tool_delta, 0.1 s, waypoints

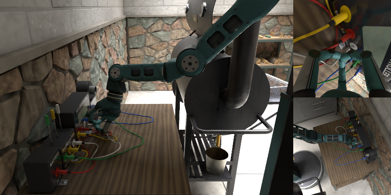R -214 441 808, -60 76 25, -38 -54 75, 0, tips 0 -10 138, 3 2 134, -9 5 138. Base. Camera 1354, -1 37 93, 100 2 0

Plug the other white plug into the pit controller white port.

R500499501500500500524t500525476i477487471m529483464 B499500500
